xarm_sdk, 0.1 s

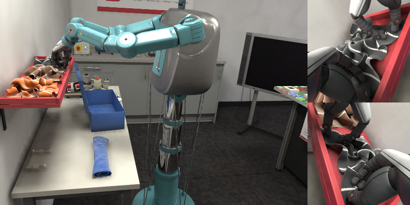R 626 -140 398, 0 0 -100, 82 57 0, 14, tips 15 31 124, 21 59 125, 4 60 125. L 630 -11 396, 0 1 -100, -86 51 0, 18, tips 15 -30 124, 21 -62 125, 4 -63 125. Base. Camera 458 1411 768, -21 -90 -37, -98 20 6
right.set_servo_cartesian([626.4, -140.3, 397.6, 180.0, 0.1, 124.6])
right.set_gripper_position(121)
right.move_thumb(15.3, 31.0, 124.2)
right.move_index(21.2, 59.1, 125.4)
right.move_middle(4.0, 60.3, 125.4)
left.set_servo_cartesian([629.7, -11.5, 395.7, 180.0, 0.3, -120.5])
left.set_gripper_position(155)
left.move_thumb(15.2, -29.6, 124.0)
left.move_index(20.6, -61.6, 125.3)
left.move_middle(4.3, -62.8, 124.7)
base.move(0.0, 0.0, 0.0)

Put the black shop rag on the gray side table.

right.set_servo_cartesian([629.1, -138.7, 397.6, 179.9, 0.1, 124.6])
right.set_gripper_position(50)
right.move_thumb(15.2, 34.3, 124.2)
right.move_index(21.2, 54.1, 125.4)
right.move_middle(4.0, 55.3, 125.4)
left.set_servo_cartesian([632.1, -13.0, 395.7, 180.0, 0.3, -120.5])
left.set_gripper_position(99)
left.move_thumb(15.2, -32.7, 124.0)
left.move_index(20.6, -56.6, 125.3)
left.move_middle(4.3, -58.8, 124.7)
